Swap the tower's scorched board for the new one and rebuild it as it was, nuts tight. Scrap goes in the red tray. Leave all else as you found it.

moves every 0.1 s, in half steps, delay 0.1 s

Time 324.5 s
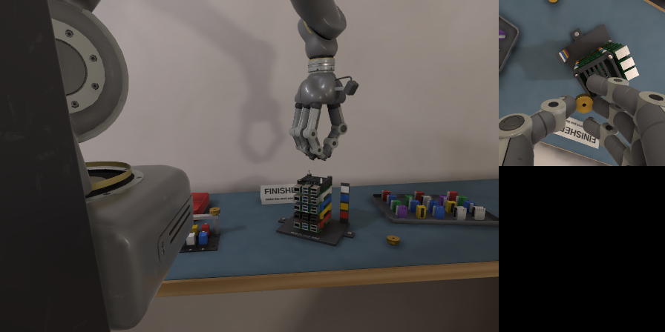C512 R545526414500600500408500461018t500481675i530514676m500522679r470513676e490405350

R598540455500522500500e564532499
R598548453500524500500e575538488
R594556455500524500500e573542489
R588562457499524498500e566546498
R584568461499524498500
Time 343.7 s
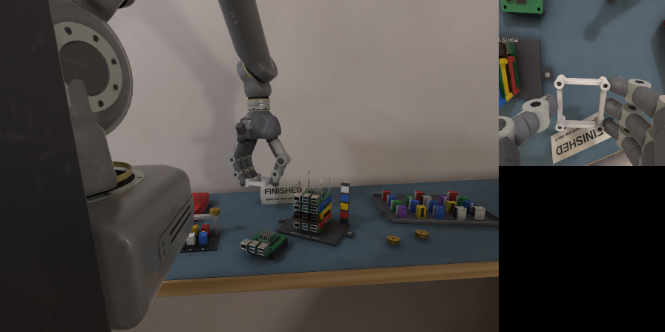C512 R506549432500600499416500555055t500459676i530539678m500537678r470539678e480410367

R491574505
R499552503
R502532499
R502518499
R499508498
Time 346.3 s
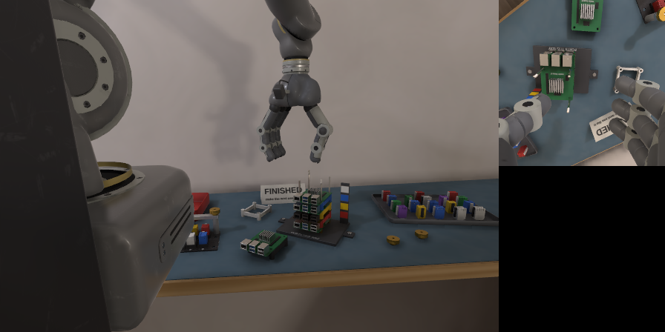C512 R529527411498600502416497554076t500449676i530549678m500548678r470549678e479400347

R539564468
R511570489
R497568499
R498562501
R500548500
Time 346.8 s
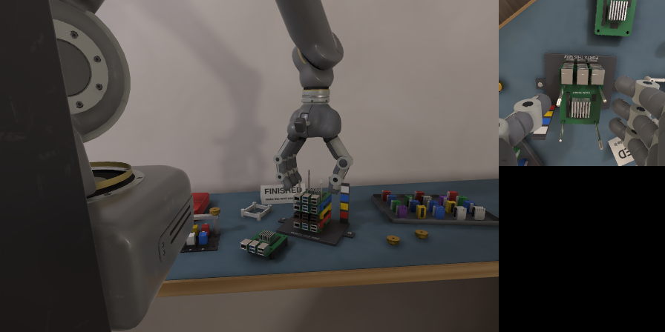C512 R535544405497600502417497555076t500449676i530549678m500548678r470549678e489405352

R500530500
R498512501
hold
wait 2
R499502498t500508500i500492500m500492500r500492500
R499504498t500512500i500488500m500488500r500488500
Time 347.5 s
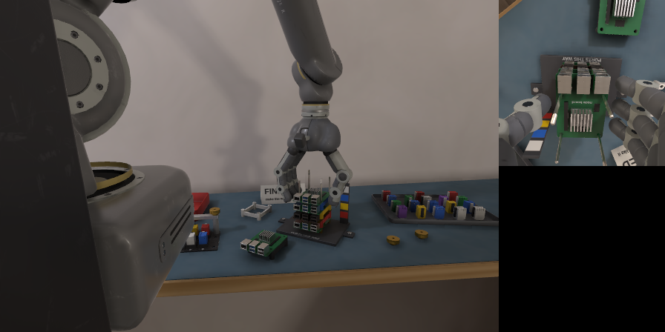C512 R535550405498600502417497555076t500449676i530549678m500548678r470549678e492408355

Rt500512500i500488500m500488500r500488500
Rt500502500i500499500m500499500r500499500
Rt500504499i500499500m500499500r500499500
R502498499t500507498i500498499m500498499
R501490502r500497499
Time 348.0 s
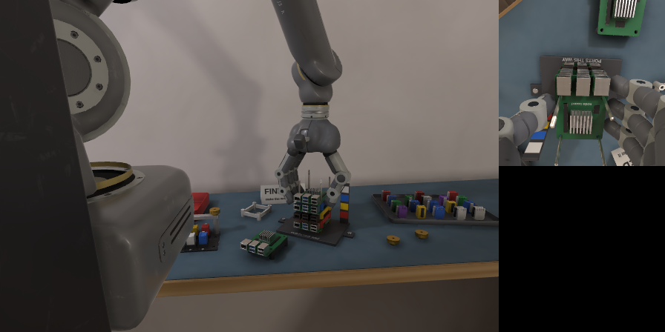C512 R535550404498600502417497555061t500456676i530541678m500541678r470541678e492408355

R500478500t500507499i500495499m500495499r500495499
R500464500
R500458500
R500464500
R500472500
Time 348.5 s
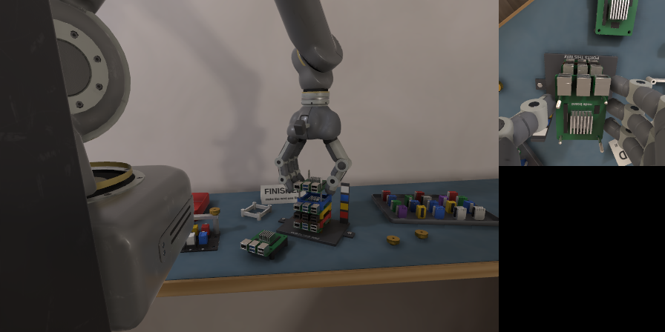C512 R535543405498600502417497555060t500457676i530540678m500540678r470541678e489405352

R500474500
R500470500
R500468500
R500472500
R501482502
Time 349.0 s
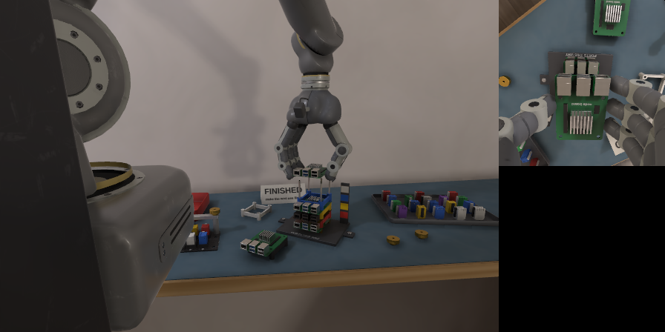C512 R535535404498600502417497555060t500457676i530540678m500540678r470540678e486403348

hold
R500500500
hold
R498500501
R490494506
R478490515
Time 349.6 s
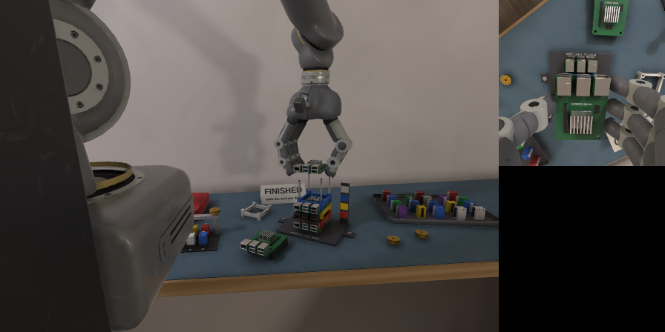C512 R535533405498600502417497555060t500457676i530540678m500540678r470540678e485402347

R457484532
R435480547
R418488560
R410506565
R413534564
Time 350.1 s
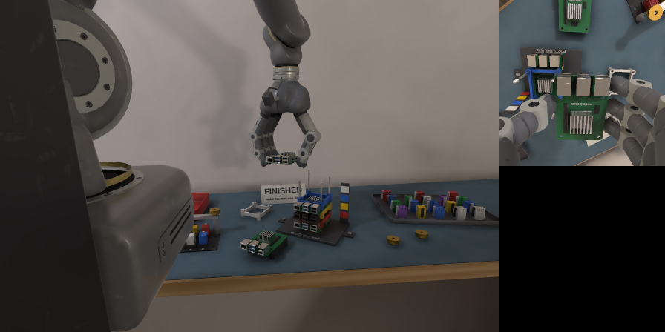C512 R519530417498600502417497555060t500457676i530540678m500540678r470540678e479401349

R421560557501500502500
R438584544
R456600530501500502500
R475604518
R487596510
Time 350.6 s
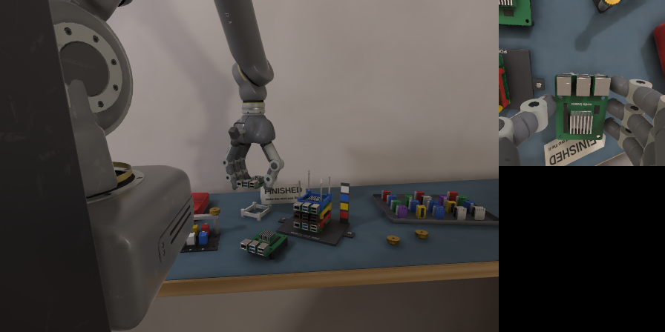C512 R501551429497600501417497555060t500457676i530540678m500540678r470540678e479408364

R496574501
R501548497
R502528499
R500518500
R500510500
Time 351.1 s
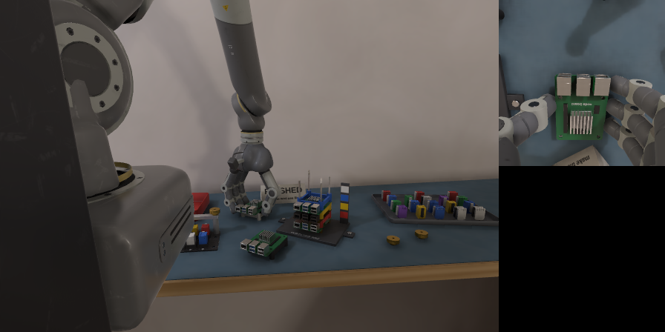C512 R500566430496600501417496555060t500457676i530540678m500540678r470540678e483417375

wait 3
Rt500505500i500497500m500497500r500497500
R500502500t500502500i500499500m500499500r500499500
Rt500499500i500501500m500501500r500501500
R500500500t500498500i500502500m500502500r500502500
R500488500t500497500i500504500m500504500r500504500
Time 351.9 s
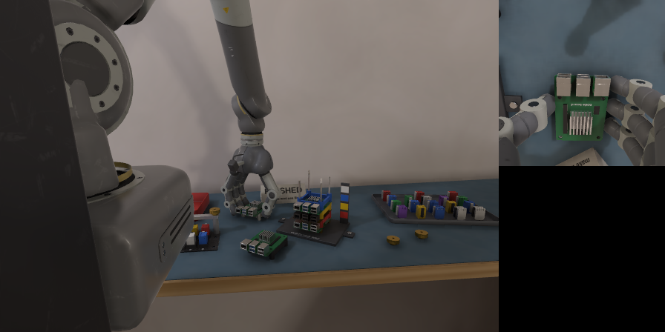C512 R500567430496600502417496555062t500456676i530541678m500541678r470541678e484417375

R502474499t500496500i500505500m500505500r500505500
R502456499t500493500i500507500m500507500r500507500
R504440499t500495500
R510418494t500496500
R521402488499500498500
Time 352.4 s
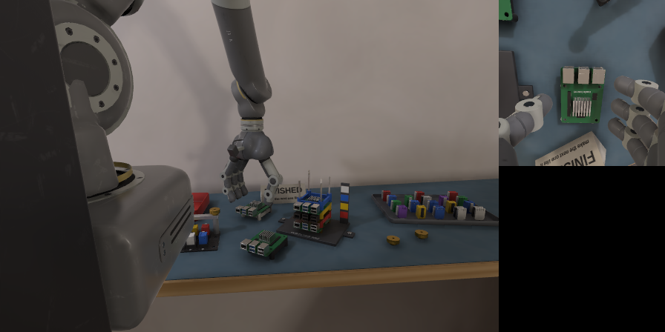C512 R501556430497600502417496555074t500450676i530548678m500548678r470548678e482413370

R539398478
R557406469497500499500
R574424458
R588442451497500499500
R597466445497500497500
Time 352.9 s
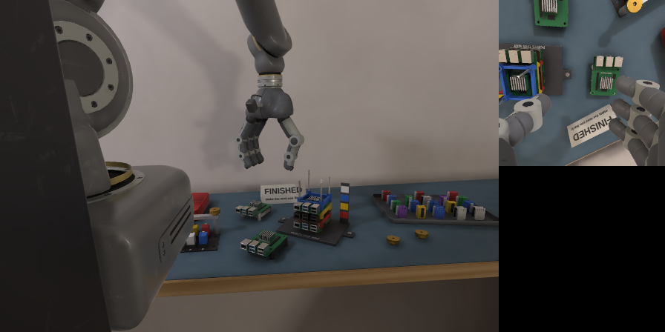C512 R515531421498600501417498555076t500449676i530549678m500549678r470549678e478402353

R599492444
R584522452
R563546465499500498500
R534562482
R509568495
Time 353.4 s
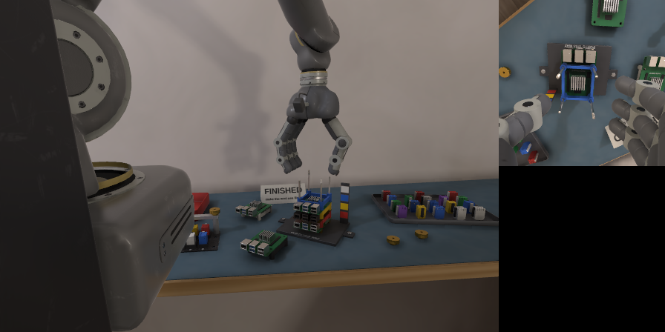C512 R537535409499600500416499555076t500449676i530549678m500549678r470549678e486403350

R499568498
R498564501e518522534
R500548500
R498528501
R499512498
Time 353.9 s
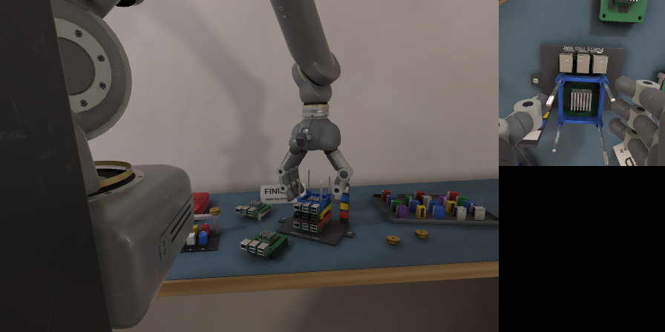C512 R538551409500600500416500555076t500449676i530549678m500549678r470549678e492410358

hold
hold
hold
R500500500t500509500i500492500m500492500r500492500
R500502500t500512500i500488500m500488500r500488500
Rt500512500i500488500m500488500r500488500
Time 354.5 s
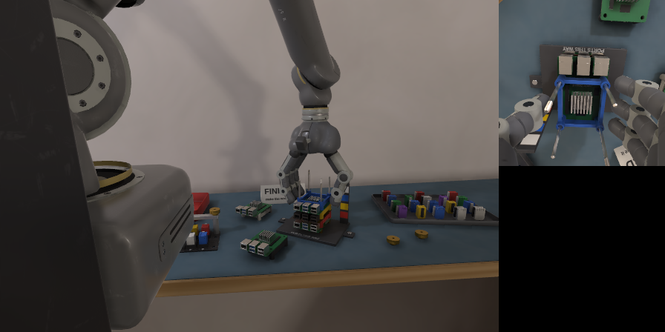C512 R538552408500600500416500555071t500452676i530546678m500546678r470546678e493410359

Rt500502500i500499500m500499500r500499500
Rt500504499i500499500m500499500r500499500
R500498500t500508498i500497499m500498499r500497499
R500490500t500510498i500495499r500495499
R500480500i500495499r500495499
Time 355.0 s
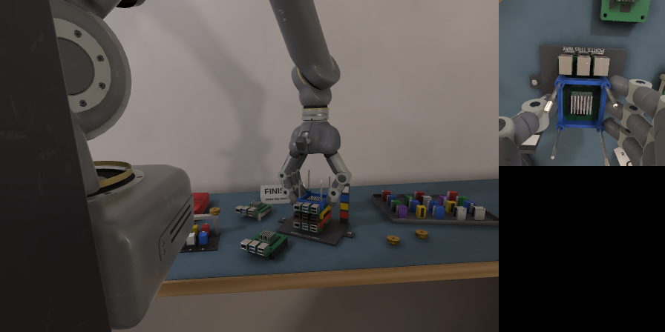C512 R538552408500600500416500555056t500459675i530540678m500539678r470540678e493410359

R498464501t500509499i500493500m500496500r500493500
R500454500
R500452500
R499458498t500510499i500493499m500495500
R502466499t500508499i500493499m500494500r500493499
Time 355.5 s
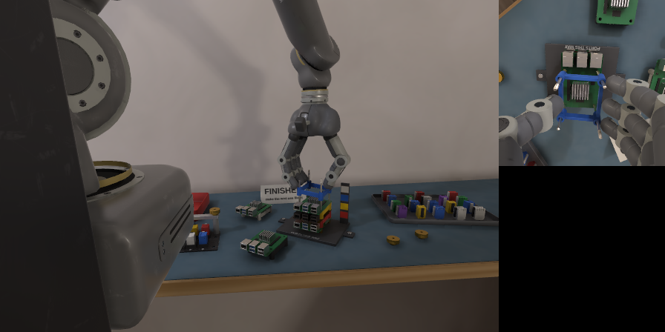C512 R537541409500600500416500555046t500466675i530536678m500535677r470536678e489406355

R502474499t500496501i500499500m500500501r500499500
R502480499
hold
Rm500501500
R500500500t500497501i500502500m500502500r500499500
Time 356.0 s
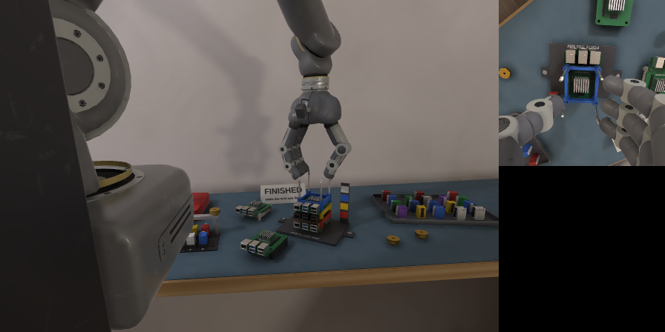C512 R538536408500600500416500555047t500464676i530534678m500534678r470536678e487404352

Rt500490500i500510500m500510500r500508500
Rt500485500i500515500m500515500r500516500
Rm500513500r500516499
Rr500508500
hold
hold
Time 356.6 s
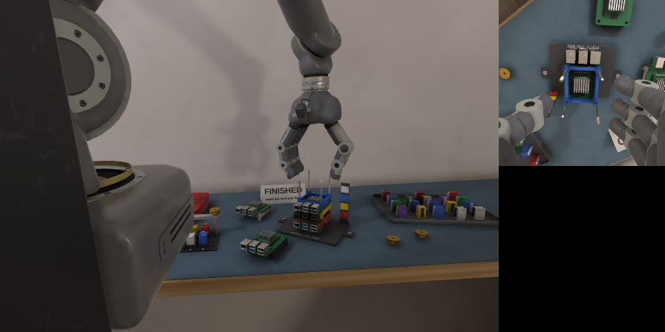C512 R538536408500600500416500555074t500450676i530548678m500548678r470551678e487404352

R500506500r500499500
R500516500
R500532500
R500546500
R500552500
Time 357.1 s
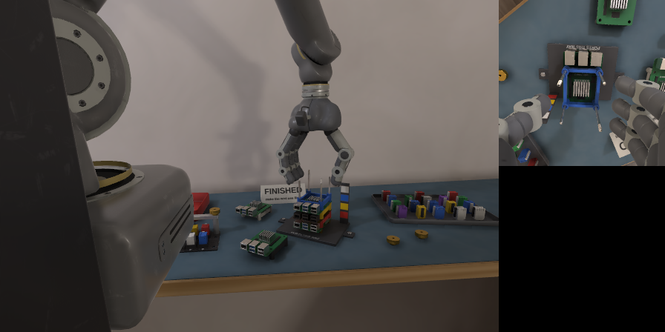C512 R538541408500600500417500555077t500449676i530549678m500549678r470550678e488405353

R500550500
R500538500
R500526500
R500512500
R500504500
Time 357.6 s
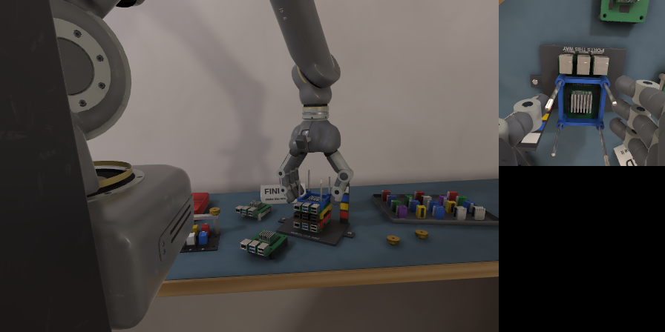C512 R538552408500600500417500555077t500449676i530549678m500549678r470550678e493410359

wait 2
Rt500502500i500498500m500498500r500498500
R498500501t500510500i500490500m500490500r500490500
Rt500512500i500488500m500488500r500488500
R500502500t500512500i500488500m500488500r500488500
Rt500502500i500499500m500499500r500499500
R500498500t500504499i500499499m500499499r500499499
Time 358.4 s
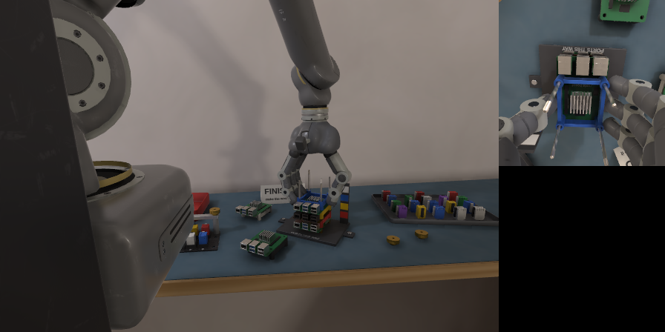C512 R537552409500600500416500555057t500458676i530539678m500539678r470540678e493410359

R500490500t500508498i500497499m500498499r500497499
R500480500t500509498i500495499m500496499r500495499
R499466498t500510498i500494499m500495499r500494499
R500454500t500509499
R500452500i500493499r500494499
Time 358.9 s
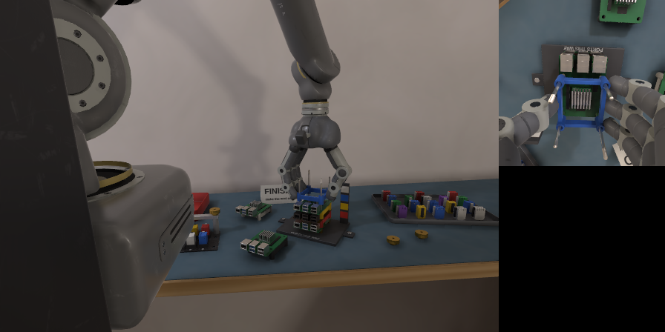C512 R538548408500600500416500555055t500459675i530539678m500538678r470540678e491408357

R500456500
R500466500
R500474500
R500476500
R500474500
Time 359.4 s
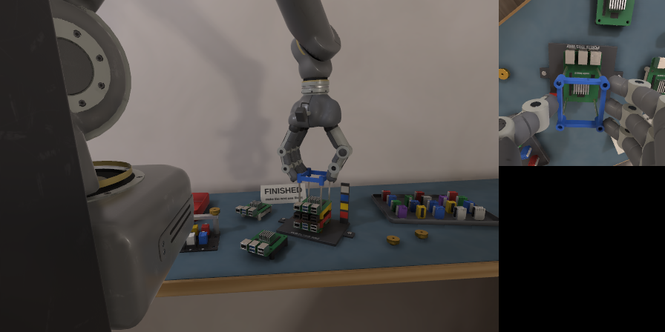C512 R538537408500600500416500555055t500459676i530539678m500537678r470539678e487404352

R501464502
R505456509
R523462532
R544478558
R560508577498500501500
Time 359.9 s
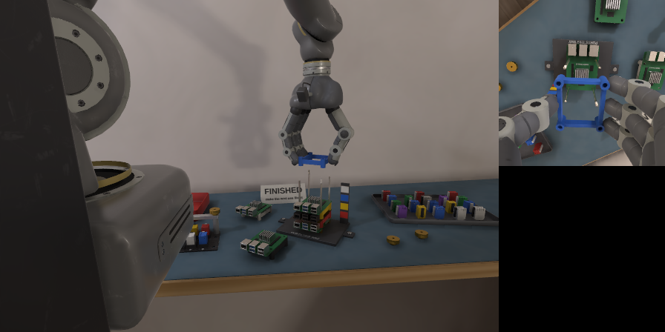C512 R540527411500600501416500555055t500459676i530539678m500537678r470539678e485403350

R564536582
R560562577
R553578570
R543592556
R534602543
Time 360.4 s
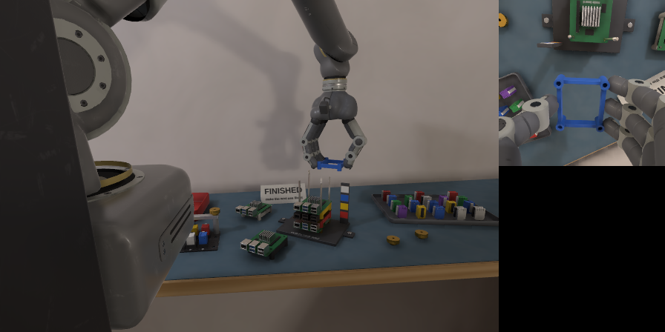C512 R556538432499600499416500555055t500459676i530539678m500537678r470539678e500420368

R522604528
R513596516
R507572506
R503548501
R500530500
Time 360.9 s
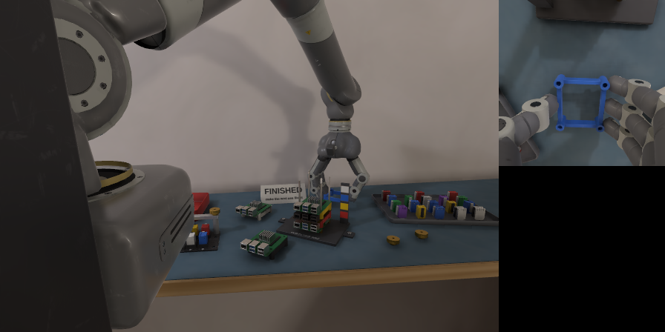C512 R562564440499600499416500555055t500459676i530539678m500537678r470539678e509438379

R499520498
R499508498
hold
hold
hold
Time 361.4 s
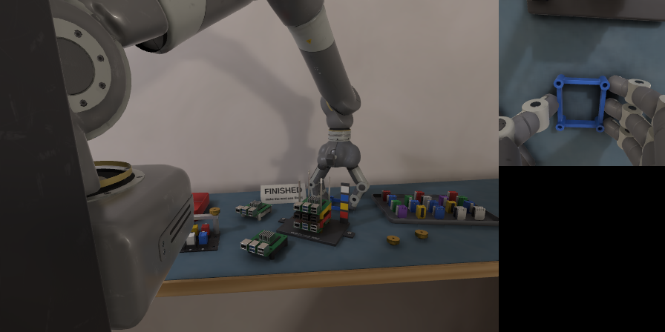C512 R562568440500600500416500555055t500459676i530539678m500537678r470539678e510440379

R500502500t500505499i500497500m500498500r500497500
Rt500501500i500499500m500500501r500499500
Rt500498500i500502500m500502500r500502500
R500500500t500497500i500503500m500503500r500503500
R500490500t500496500i500504500m500505500r500505500
R500472500t500492500i500508500m500510500r500509500
R500450500i500508500m500509500r500507500
R497432497
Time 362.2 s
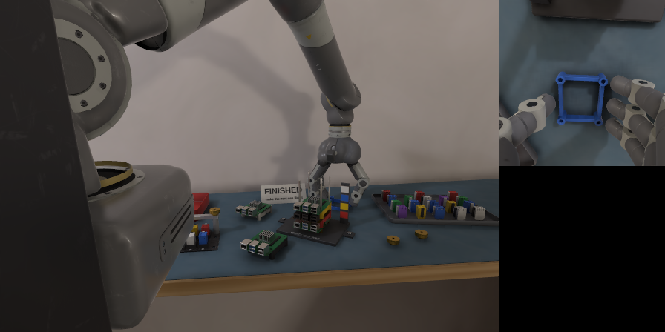C512 R562564439500600500416500555067t500453676i530544678m500544678r470546678e510439379

R490412487
R482396475501500502500
R468394457
R455404440501500502500
R442424424500500504500
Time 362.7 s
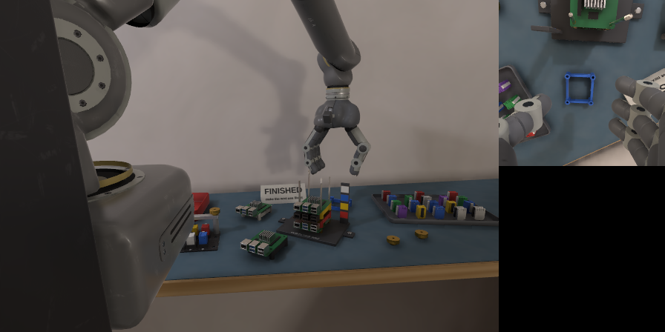C512 R556539432500600501416499555075t500450676i530549678m500548678r470548678e502422369

R434444412
R431472405499500503500
R429500407499500503500
R445532429
R467556455499500503500
